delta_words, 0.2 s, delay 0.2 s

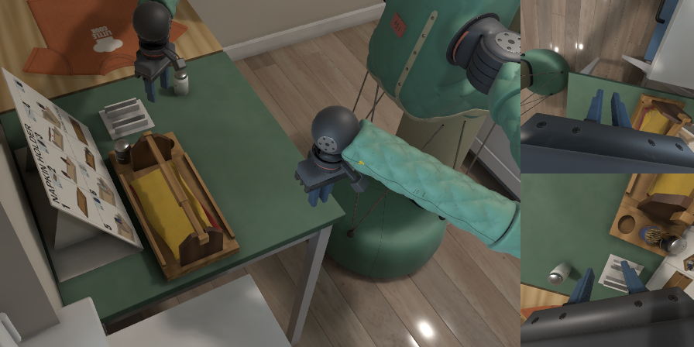R -196 995 1070, -1 100 -1, -45 -1 -89, 49. L 183 945 711, -1 100 0, -88 -1 -47, 16. Base. Camera 1129, 5 77 63, 100 -6 0

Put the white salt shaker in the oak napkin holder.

R right 28 down 5 away 99 tipaway 0 L right 1 down 1 near 1 tipaway 0 B500500500
